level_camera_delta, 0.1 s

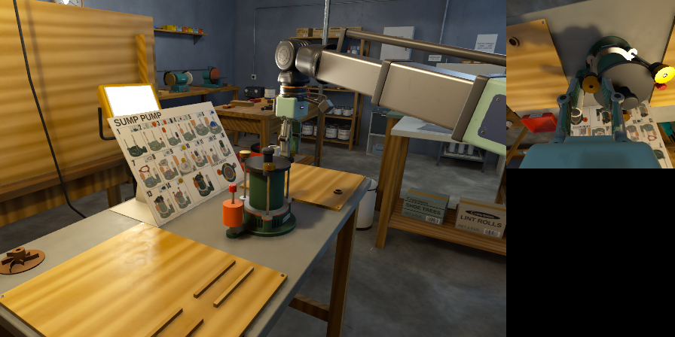R 98 223 814, 0 100 0, -60 0 -80, 37. Base. Camera 406, 1 32 95, 100 -2 0

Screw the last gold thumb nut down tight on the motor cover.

R500500500500438500500
